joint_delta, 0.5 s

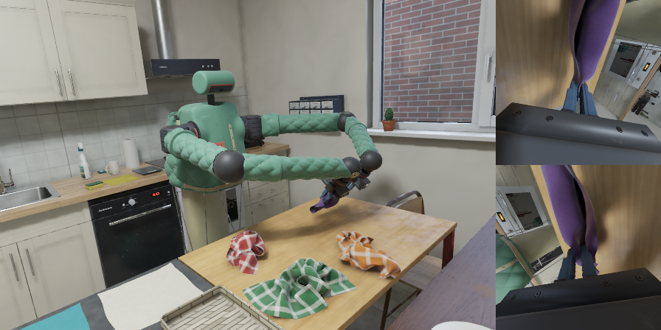R joints 86 10 -98 84 -56 92 -17, 653 170 215, -63 0 -77, 77 0 -63, 12. L joints 90 53 -103 101 116 -103 -42, 656 324 214, -63 0 -77, -77 0 63, 7. Torso joints 691. Base. Camera 1498 -898 707, -77 60 -23, 63 78 -8

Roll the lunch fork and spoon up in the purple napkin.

R463474508440585555485494 L514479437454584447477498 T502 B500500500
